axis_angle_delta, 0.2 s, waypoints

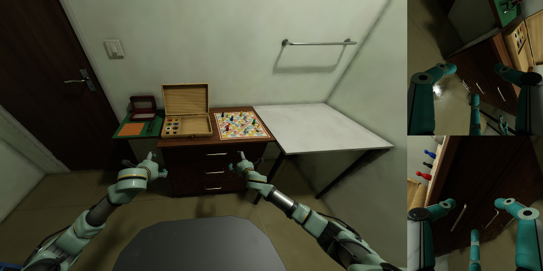R 610 -261 109, 88 -1 -47, -47 0 -88, 82, tips 0 -48 146, 43 24 147, -43 24 147. L 525 191 218, 74 1 -67, 67 1 74, 79, tips 0 48 146, 41 -24 146, -41 -24 147. Base. Head -5 40. Camera 109 -8 749, 76 -7 -65, -9 -100 0

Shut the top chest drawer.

right position: -2.9 0.6 2.6; rotation: 0.03 0.99 0.14 3.6; gripper: 8.1; thumb: 0.0 0.1 0.0; index: 0.0 0.0 0.0; middle: 0.1 -0.1 0.0
left position: 0.0 0.0 0.0; gripper: 8.0; thumb: 0.0 0.0 0.0; index: 0.0 0.0 0.0; middle: -0.1 0.0 0.0
base: 0.0 0.0 0.0
